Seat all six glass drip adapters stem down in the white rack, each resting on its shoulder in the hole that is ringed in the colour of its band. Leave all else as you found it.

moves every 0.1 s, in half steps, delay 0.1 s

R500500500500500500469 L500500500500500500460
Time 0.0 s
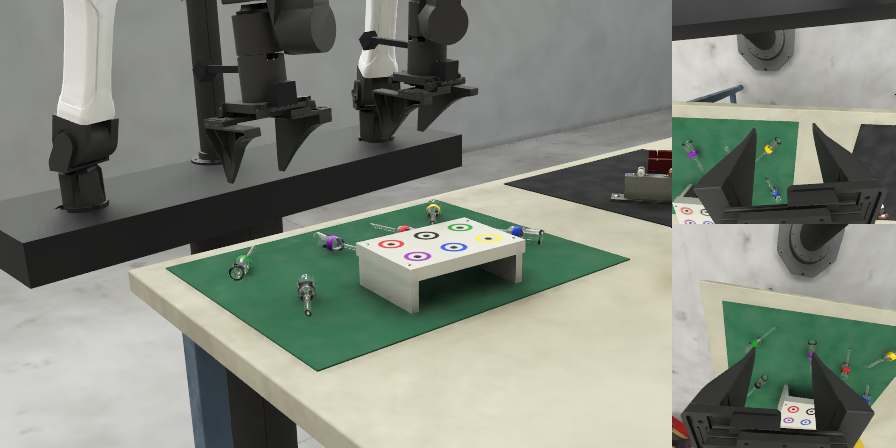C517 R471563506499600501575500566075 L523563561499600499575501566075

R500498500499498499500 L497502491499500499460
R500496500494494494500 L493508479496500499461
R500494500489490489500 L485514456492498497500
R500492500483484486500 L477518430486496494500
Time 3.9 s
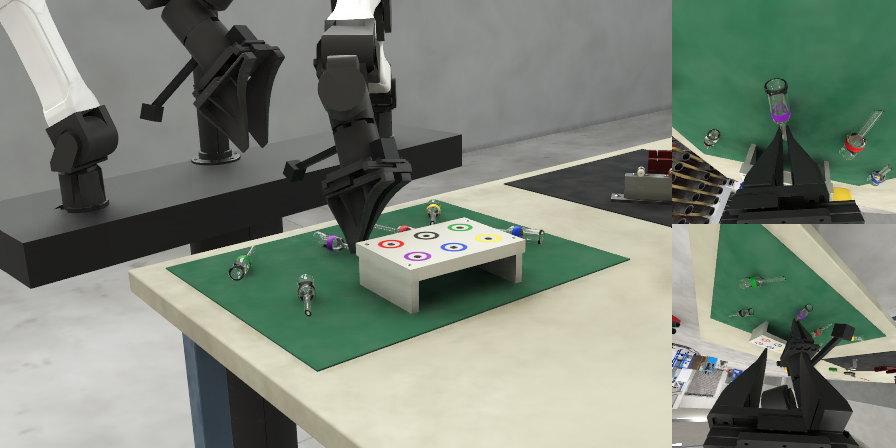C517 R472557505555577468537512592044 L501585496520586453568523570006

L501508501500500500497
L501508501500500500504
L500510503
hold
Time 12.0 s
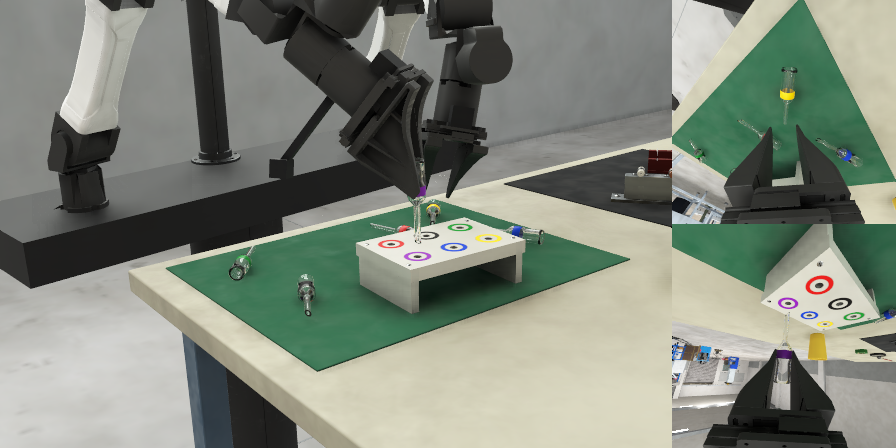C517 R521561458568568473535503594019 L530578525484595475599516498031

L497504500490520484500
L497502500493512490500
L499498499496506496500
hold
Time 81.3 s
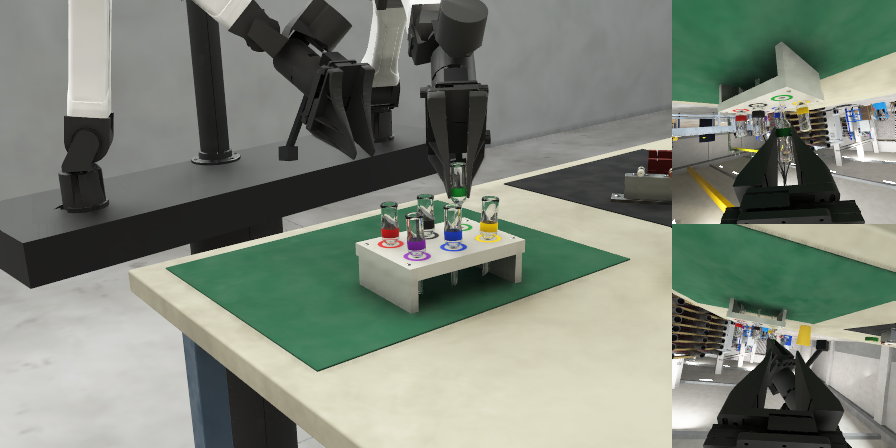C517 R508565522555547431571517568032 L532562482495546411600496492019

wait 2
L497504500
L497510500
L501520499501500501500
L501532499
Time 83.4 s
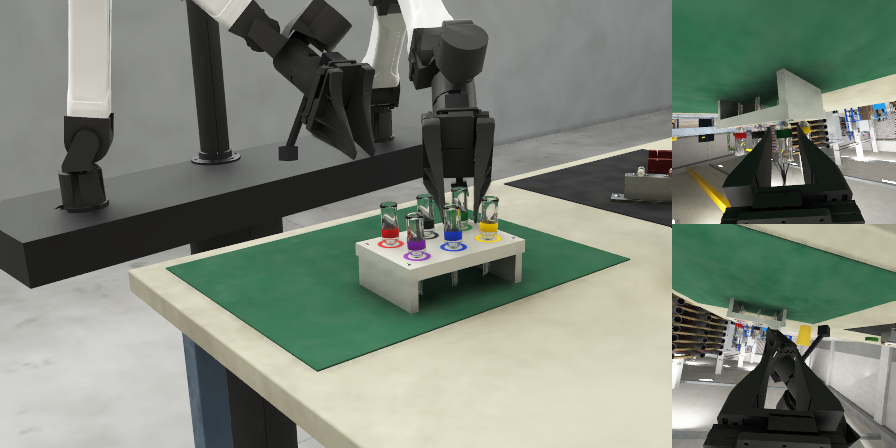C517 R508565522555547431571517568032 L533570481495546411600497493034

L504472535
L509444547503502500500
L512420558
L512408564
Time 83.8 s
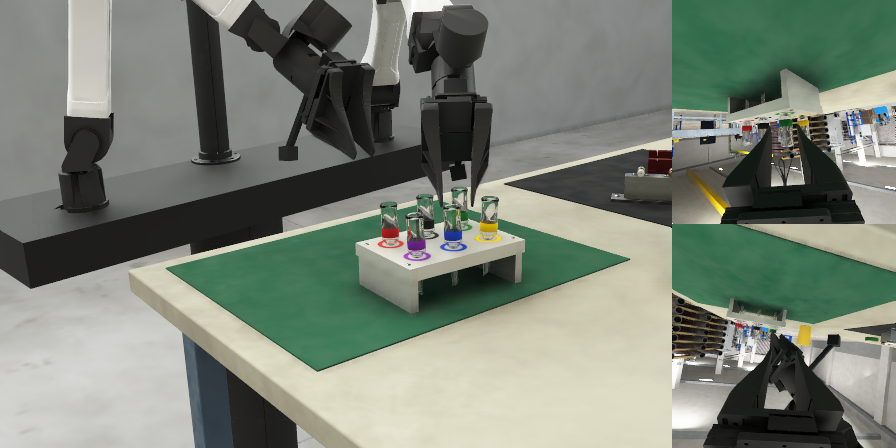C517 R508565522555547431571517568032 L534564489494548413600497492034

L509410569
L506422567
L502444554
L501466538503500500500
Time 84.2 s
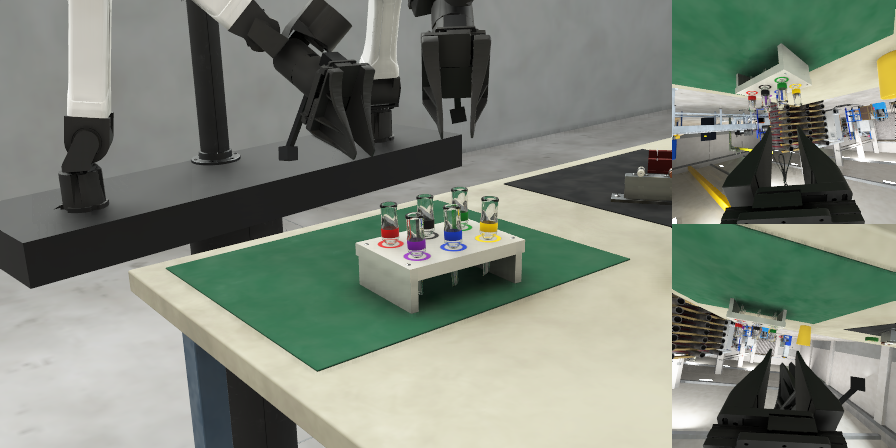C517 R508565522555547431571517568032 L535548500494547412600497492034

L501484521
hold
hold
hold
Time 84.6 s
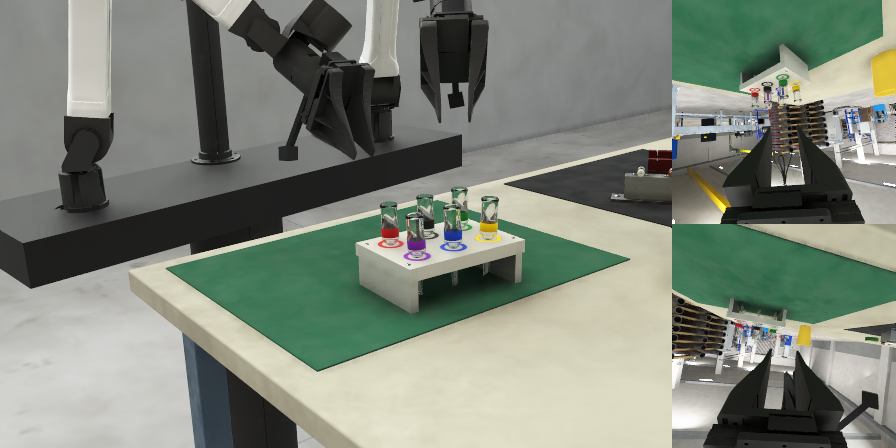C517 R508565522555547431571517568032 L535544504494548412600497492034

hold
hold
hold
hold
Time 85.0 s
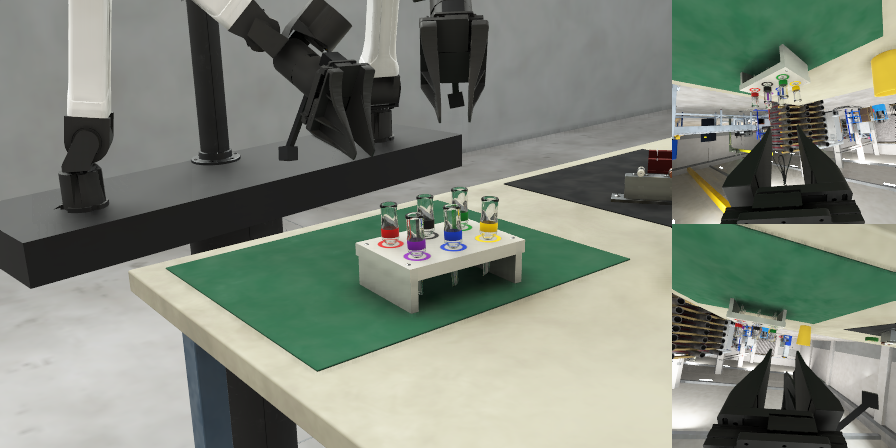C517 R508565522555547431571517568032 L535544504494548412600497492034

hold
hold
hold
hold
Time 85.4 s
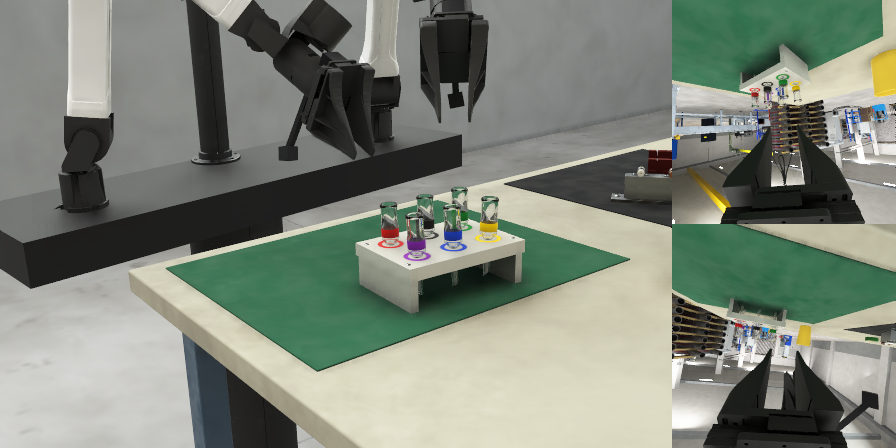C517 R508565522555547431571517568032 L535544504494548412600497492034

done
